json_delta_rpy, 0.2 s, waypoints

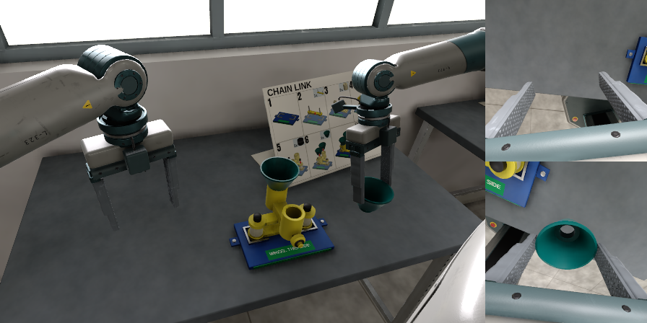R 369 -335 144, -30 1 -95, -2 -100 0, 92. L 542 143 207, 0 -1 -100, -7 -100 1, 102. Camera 116 246 638, 63 -48 -61, -59 -81 3

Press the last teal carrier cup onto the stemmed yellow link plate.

{"right": {"position": {"x": 20.4, "y": 63.6, "z": 42.0}, "rotation": {"roll": -0.2, "pitch": 0.4, "yaw": -1.0}, "grip": 0.64}, "left": {"position": {"x": 0.7, "y": 0.5, "z": -0.8}, "rotation": {"roll": -0.1, "pitch": 0.1, "yaw": 0.0}}}
